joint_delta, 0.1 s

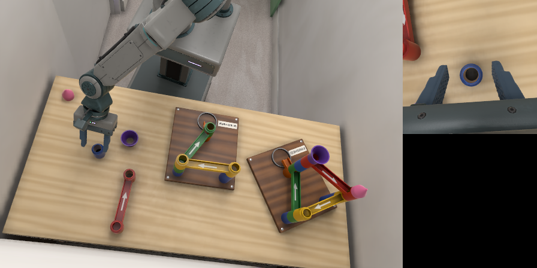R joints -30 45 -49 122 105 36 77, 579 -57 856, 47 5 -88, 10 -99 0, 56. Torso joints 511. Base. Camera 818 200 1769, -40 4 -92, -30 94 17

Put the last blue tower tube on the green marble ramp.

R507523511498532505476500
